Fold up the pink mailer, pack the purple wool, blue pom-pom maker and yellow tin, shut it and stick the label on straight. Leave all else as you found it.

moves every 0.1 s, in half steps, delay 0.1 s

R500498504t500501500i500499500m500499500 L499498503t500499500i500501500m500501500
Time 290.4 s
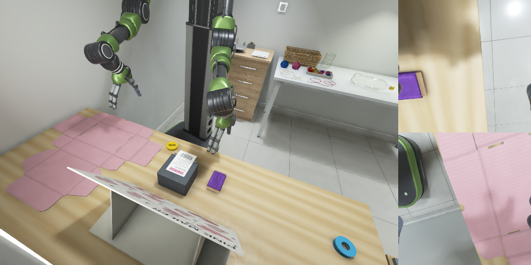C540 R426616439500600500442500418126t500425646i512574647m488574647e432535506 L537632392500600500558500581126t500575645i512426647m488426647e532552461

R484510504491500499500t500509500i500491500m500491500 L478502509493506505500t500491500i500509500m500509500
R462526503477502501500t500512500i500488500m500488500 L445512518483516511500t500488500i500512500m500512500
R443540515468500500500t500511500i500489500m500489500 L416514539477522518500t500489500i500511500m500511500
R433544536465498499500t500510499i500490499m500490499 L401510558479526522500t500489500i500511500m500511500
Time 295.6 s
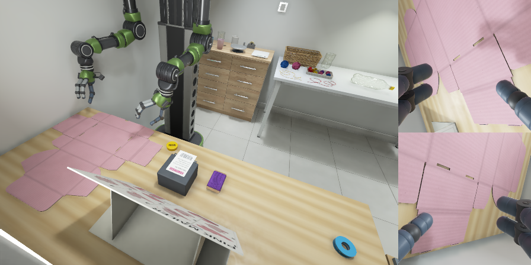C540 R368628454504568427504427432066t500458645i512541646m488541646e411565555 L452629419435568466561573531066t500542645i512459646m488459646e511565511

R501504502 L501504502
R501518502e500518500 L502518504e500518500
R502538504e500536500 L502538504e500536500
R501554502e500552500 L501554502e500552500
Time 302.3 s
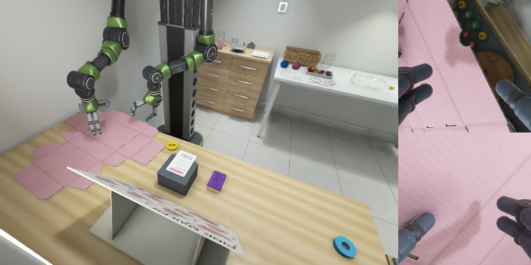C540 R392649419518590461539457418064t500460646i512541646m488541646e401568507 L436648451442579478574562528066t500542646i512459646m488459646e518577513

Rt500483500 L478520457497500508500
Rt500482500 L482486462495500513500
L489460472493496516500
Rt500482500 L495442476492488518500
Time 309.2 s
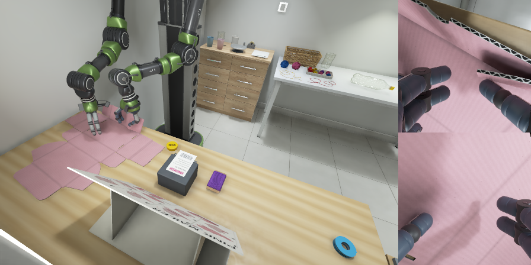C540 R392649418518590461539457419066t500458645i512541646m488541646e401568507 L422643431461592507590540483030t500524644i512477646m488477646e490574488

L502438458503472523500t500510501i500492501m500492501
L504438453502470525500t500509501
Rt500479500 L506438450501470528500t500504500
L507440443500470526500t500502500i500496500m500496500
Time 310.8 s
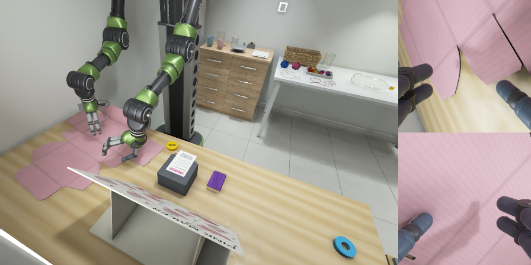C540 R392649418518590461539457418066t500458646i512541646m488541646e401568507 L430645374429568483566573517066t500542646i512459647m488459647e488560454

hold
hold
L494512500
L493520503
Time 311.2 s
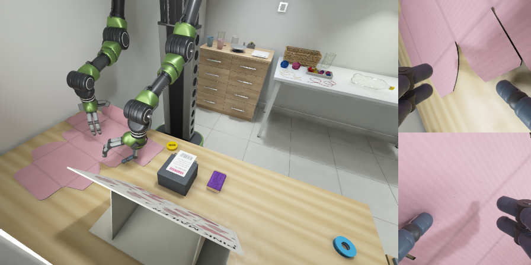C540 R392649418518590461539457419066t500458646i512541646m488541646e401568507 L430645374429568481566573517066t500542646i512459647m488459647e488560454

L487518505
L486512508
L482506509
L481504512
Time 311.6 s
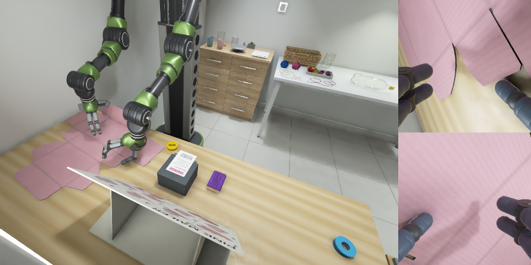C540 R392649418518590461539457419066t500458646i512541646m488541646e401568507 L429647374429568481566573517064t500540645i512459647m488459647e487558453

Lt500503500
L487504510
L489498511
Rt500480499 L489490511t500500501
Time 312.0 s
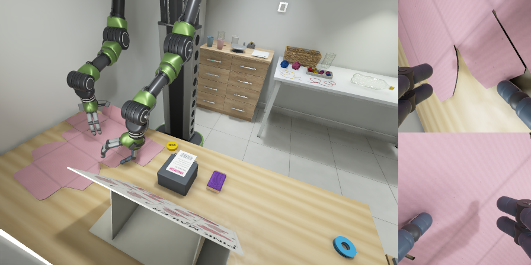C540 R392649418518590461539457419067t500457646i512541646m488541646e401568507 L428647374430569481567573516067t500543645i512459647m488459647e486559453

L487482512
L487472512t500497501
L482464514t500494500
Rt500481499 L478458515t500492500
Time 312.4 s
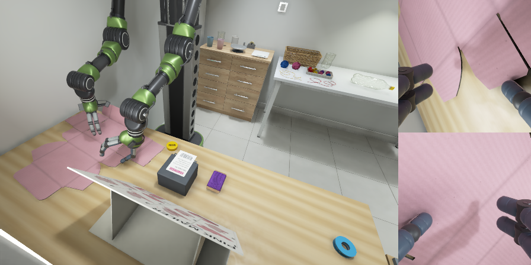C540 R392649418518590461539457418067t500457646i512541646m488541646e401568507 L427644375430569481567573516072t500548646i512459647m488459647e487560456

L470458521t500491500
L462458524504500500500t500490500
L452464526507500491500t500490500
L448472526508498484500t500492500
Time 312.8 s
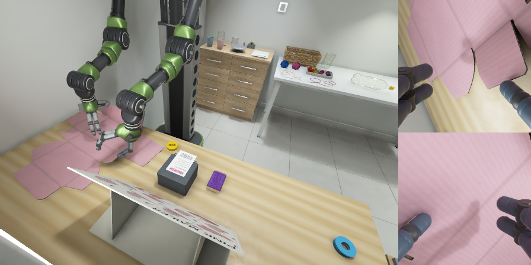C540 R392649418518590461539457419068t500456645i512541646m488541646e401568507 L425637376431569481567572516068t500544645i512459647m488459647e487563459

Rt500483499 L444482523509498479500
L452492515508498484500
Rt500483500 L479498502505500496500t500500501
Rt500483500 L511502491500500511500t500503501
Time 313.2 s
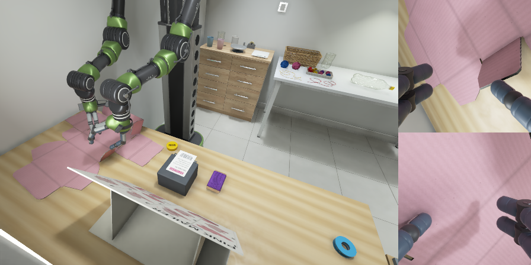C540 R392649418518590461539457419067t500457645i512541646m488541646e401568507 L418632380439577483575564519059t500535645i512459647m488459647e481560459

L540496477495500524500t500505500
L554498474494500526500t500505500
L552514474496500521500
L545534473496500512500
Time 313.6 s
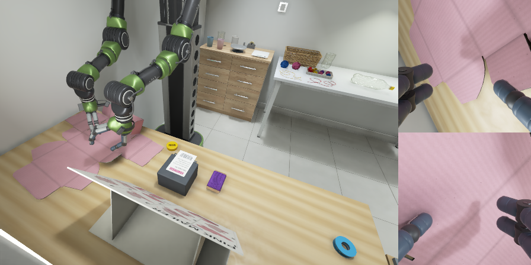C540 R392649418518590461539457418066t500457645i512541646m488541646e401568507 L421632378433572482570569518064t500540645i512459647m488459647e485562459

Rt500483501 L540552477
L536558477
L527564482
L513564490
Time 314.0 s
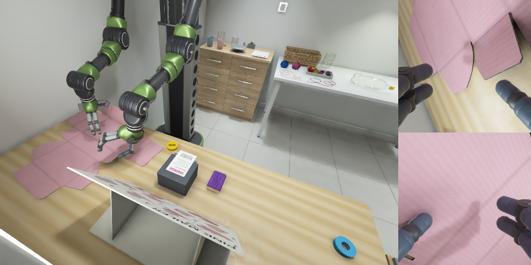C540 R392649418518590461539457418066t500457645i512541646m488541646e401568507 L428639374429568481566574517065t500542646i512459647m488459647e488561456

L492550506
L474530515
Rt500484500 L472512516
L481504512
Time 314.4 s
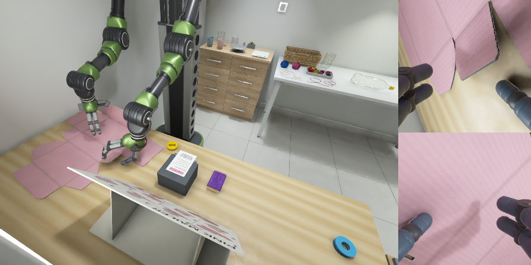C540 R392649418518591462539458418067t500457646i512541646m488541646e401568507 L429647373429568481565574517065t500542646i512459647m488459647e486557452

Lt500501500
hold
L498502501t500502500
hold
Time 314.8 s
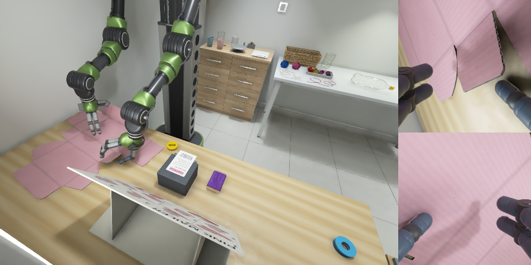C540 R392649418518591462539458418067t500457646i512541646m488541646e401568507 L427647374429568481566573517064t500541645i512459647m488459647e486558452

L484500509t500503500
Rt500485500 L460498523
L446486531t500503500
L445468529
L450454527t500501500
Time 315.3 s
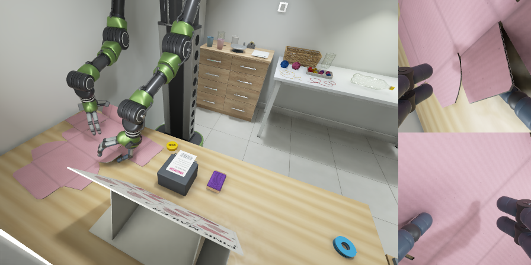C540 R392649418518591462539458418066t500457646i512541646m488541646e401568507 L423647377429568481566573517066t500543645i512459647m488459647e484559454

L447450528501500497500t500499500
L438460534502500495500
L429480538t500498500
L427502539501500493500
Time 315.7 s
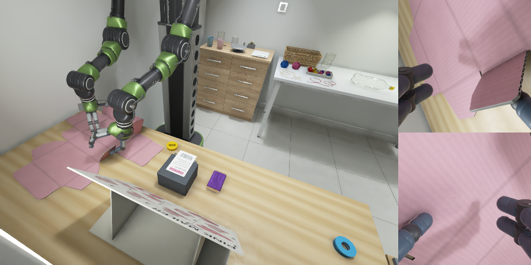C540 R392649418518591462539458418066t500458645i512541646m488541646e401568507 L414640382430569481567572517068t500544645i512459647m488459647e482562460

L432522534503500492500t500497500
L443536530503500490500
L457542522503500492500
L474538515501500493500
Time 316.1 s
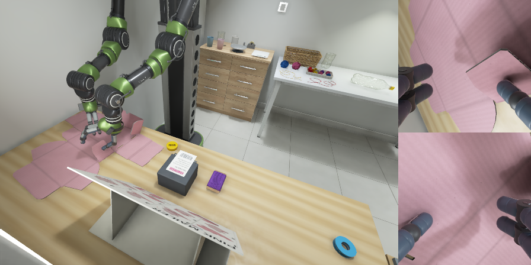C540 R392649418518591462539458418066t500458645i512541646m488541646e401568507 L404641387433572482570569518066t500542645i512459647m488459647e476559459

L485524506
L496494502501500497500
Rt500485501 L502456499
L513428495501500502500t500502501
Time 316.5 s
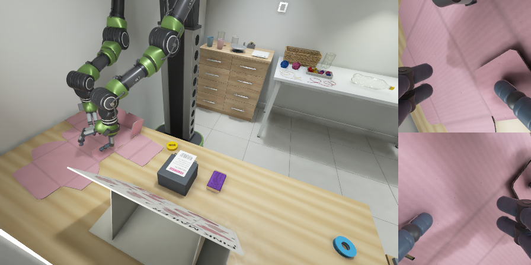C540 R392649418518591462539458418066t500458645i512541646m488541646e401568507 L401645389435574482572567519064t500540645i512459647m488459647e471555457

L526418489
L538422487500500504500
L543426484499500507500
L564440482498500505500
